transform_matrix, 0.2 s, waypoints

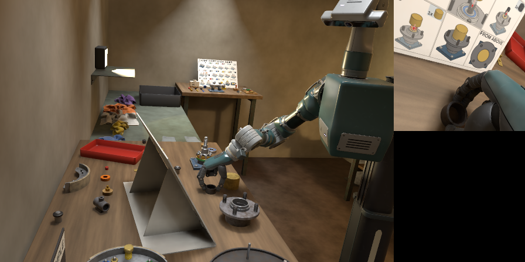R 433 -42 21, 2 1 -100, 100 1 2, 33, tips 15 23 124, 24 71 125, 7 71 125, -10 40 60, -21 40 55. Base. Camera 342 1031 555, 14 -95 -29, -98 -17 8
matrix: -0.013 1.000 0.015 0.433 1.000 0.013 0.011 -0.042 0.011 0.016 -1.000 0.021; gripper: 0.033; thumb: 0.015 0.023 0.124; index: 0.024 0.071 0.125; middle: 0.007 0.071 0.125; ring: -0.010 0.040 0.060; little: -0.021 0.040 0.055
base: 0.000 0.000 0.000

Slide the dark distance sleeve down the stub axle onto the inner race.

matrix: -0.013 1.000 0.016 0.434 1.000 0.013 0.011 -0.041 0.011 0.016 -1.000 0.026; gripper: 0.018; thumb: 0.015 0.037 0.121; index: 0.023 0.064 0.124; middle: 0.006 0.065 0.123; ring: -0.010 0.040 0.058; little: -0.021 0.040 0.054
